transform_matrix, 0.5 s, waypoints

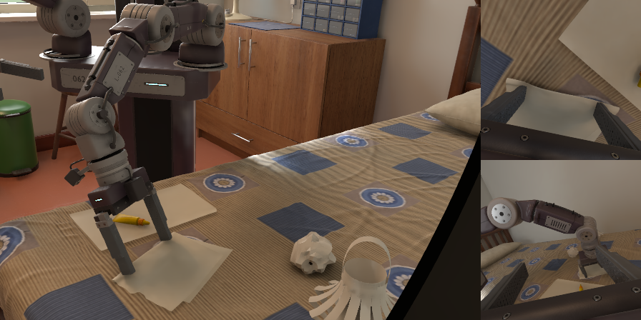R 437 -111 877, 16 99 -7, 98 -16 -11, 110. L 587 191 619, 12 39 -91, -95 30 0, 110. Camera 1282 425 1112, -92 -9 -39, -12 99 4
right matrix: 0.121 0.980 0.155 0.437 0.052 -0.162 0.985 -0.111 0.991 -0.112 -0.070 0.877; gripper: 0.110
left matrix: -0.273 -0.955 0.118 0.587 -0.872 0.298 0.389 0.191 -0.406 0.003 -0.914 0.619; gripper: 0.110

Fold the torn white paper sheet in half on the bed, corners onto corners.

right matrix: 0.121 0.981 0.155 0.436 0.052 -0.162 0.985 -0.111 0.991 -0.111 -0.071 0.877
left matrix: -0.273 -0.954 0.123 0.587 -0.872 0.300 0.388 0.191 -0.407 -0.002 -0.913 0.614
